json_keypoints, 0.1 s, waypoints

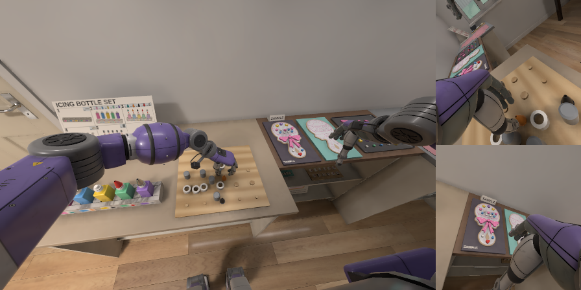R 332 -450 1062, 0 0 -100, 88 -48 0, 96, tips 15 -12 123, 21 106 124, 4 106 125, -13 107 122. L 399 -90 889, 0 0 -100, 10 100 0, 28, tips 15 -25 125, 24 -69 126, 6 -68 125, -10 -40 66. Base. Camera 84 -12 1430, 65 -10 -75, -15 -99 0
{"right": {"points": [332.4, -450.2, 1181.8, 281.3, -421.9, 1062.0, 383.0, -477.8, 1061.6], "thumb": [15.0, -12.1, 123.1], "index": [21.1, 105.7, 124.2], "middle": [4.0, 106.3, 125.3], "ring": [-12.5, 106.7, 121.6]}, "left": {"points": [399.5, -89.8, 1009.5, 401.6, -66.3, 889.4, 397.0, -114.2, 889.6], "thumb": [14.7, -25.4, 124.7], "index": [23.7, -68.9, 125.8], "middle": [6.1, -68.1, 125.4], "ring": [-9.8, -40.1, 66.1]}, "base": [0.0, 0.0, 0.000]}

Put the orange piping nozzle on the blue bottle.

{"right": {"points": [332.2, -450.2, 1182.4, 281.5, -421.9, 1062.4, 383.1, -477.8, 1062.3], "thumb": [14.9, -12.0, 123.1]}, "left": {"points": [400.4, -89.9, 1007.6, 402.6, -66.4, 887.5, 398.0, -114.2, 887.7], "thumb": [14.8, -25.5, 124.7], "index": [23.7, -67.9, 125.8], "ring": [-9.9, -40.2, 65.4]}, "base": [0.1, -0.6, 0.001]}
